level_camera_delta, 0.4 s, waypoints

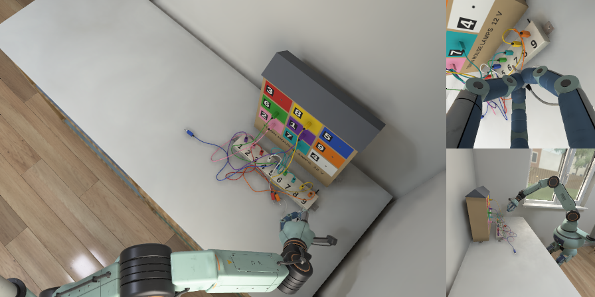R 233 1135 255, 25 69 68, -36 72 -59, 1, tips 0 -3 143, 10 3 145, -11 3 145. Base. Camera 1284, 1 92 38, 100 -1 0

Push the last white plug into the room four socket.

R545505595511533500504t500510494i479490486m521491486 B500500500
